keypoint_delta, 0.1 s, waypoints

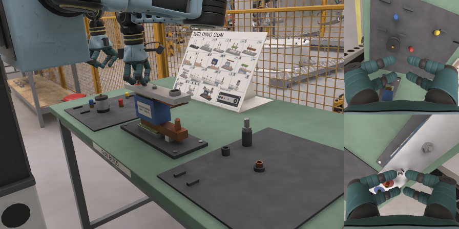R -123 234 949, 0 100 0, -17 0 -99, 13, tips 19 -15 109, 19 14 110, -19 10 107, -19 -10 107. L -287 216 1210, 0 100 1, 64 0 77, 18, tips 19 17 109, 19 -17 109, -19 -16 109, -19 17 109. Base. Camera 381, -3 33 94, 100 9 0

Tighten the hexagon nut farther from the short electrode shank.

R498499501501500507498500492t500497499i500504499m500506501r500493501 L499500500497500498503501505t500500500i500499500m500501499r500499500 B500500500
